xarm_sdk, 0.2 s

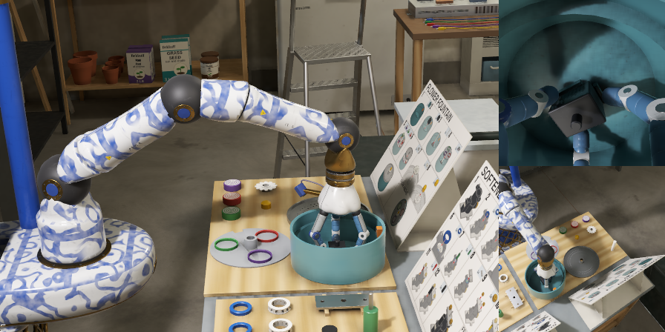R 627 -75 43, -4 -2 -100, 89 45 -5, 51, tips 0 -35 146, 28 16 146, -29 16 146. Base. Camera 375 -1635 879, 4 93 -38, 100 -7 -5
arm.set_servo_cartesian([627.0, -75.5, 43.2, -177.3, 0.3, 116.5])
arm.set_gripper_position(304)
arm.move_thumb(0.0, -35.1, 146.3)
arm.move_index(27.8, 15.8, 146.0)
arm.move_middle(-29.0, 16.1, 146.1)
base.move(0.0, 0.0, 0.0)

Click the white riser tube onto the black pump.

arm.set_servo_cartesian([627.1, -75.4, 50.9, -177.3, 0.3, 116.5])
arm.set_gripper_position(279)
arm.move_thumb(0.0, -30.9, 145.8)
arm.move_index(24.7, 14.3, 145.4)
arm.move_middle(-24.8, 14.5, 145.1)
